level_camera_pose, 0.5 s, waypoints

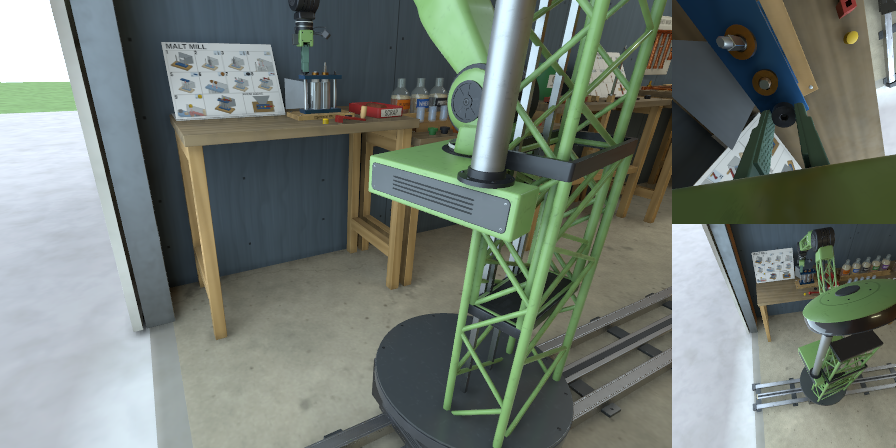R -115 51 1542, 0 100 0, 21 0 -98, 27. Base. Camera 1018, 0 40 92, 100 -1 0
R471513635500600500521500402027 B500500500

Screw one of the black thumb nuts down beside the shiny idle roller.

R471513635500600500445500417000
